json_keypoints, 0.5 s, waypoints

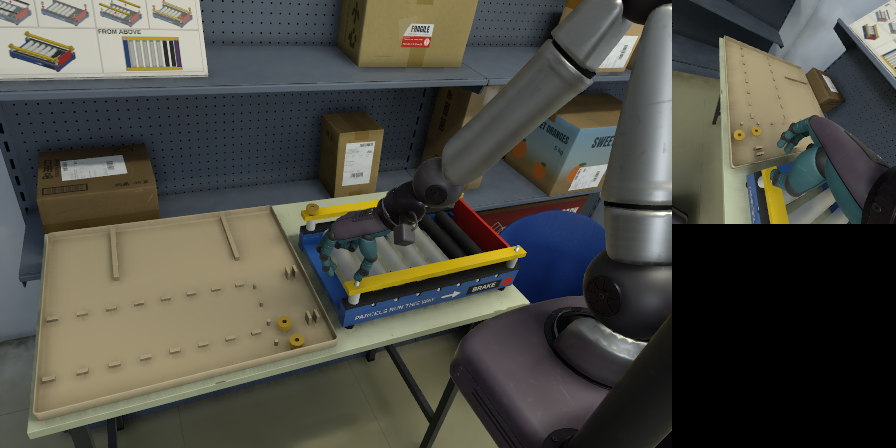R 385 212 147, -1 0 -100, 64 77 -1, 33, tips 15 23 124, 24 71 126, 7 71 125, -10 40 66, -22 39 60. Base. Camera -156 539 710, 71 -38 -59, -39 -91 13
{"arm": {"points": [386.3, 211.8, 266.6, 367.8, 191.4, 146.8, 401.7, 232.5, 146.4], "thumb": [14.9, 23.0, 124.0], "index": [23.7, 71.4, 125.6], "middle": [6.7, 71.1, 125.1], "ring": [-9.6, 40.0, 65.9], "little": [-21.6, 39.0, 59.5]}, "base": [0.0, 0.0, 0.000]}

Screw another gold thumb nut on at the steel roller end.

{"arm": {"points": [397.9, 257.8, 253.7, 371.5, 251.4, 133.9, 423.6, 263.1, 133.6], "thumb": [14.8, 22.9, 124.4], "index": [23.9, 71.9, 125.5], "middle": [6.6, 71.2, 125.1], "little": [-21.4, 39.0, 59.7]}}
